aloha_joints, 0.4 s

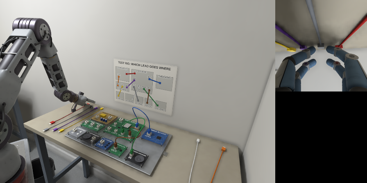R joints -50 45 117 -145 39 79, 794 449 32, 75 33 -58, -39 92 2, 25, tips 18 -20 146, 18 20 147, -18 21 146, -18 -21 146. Torso joints 369. Base. Camera 435 -581 531, 57 74 -35, 80 -60 3
[-0.869, 0.778, 2.048, -2.534, 0.679, 1.373, 0.20, 0.018, -0.020, 0.146, 0.018, 0.020, 0.147, -0.018, 0.021, 0.146, -0.018, -0.021, 0.146, 0.369, 0.000, 0.000, 0.000]

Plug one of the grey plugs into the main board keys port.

[-0.870, 0.792, 2.046, -2.540, 0.688, 1.383, 0.14, 0.018, -0.015, 0.146, 0.018, 0.016, 0.147, -0.018, 0.016, 0.146, -0.018, -0.016, 0.146, 0.369, 0.000, 0.000, 0.000]
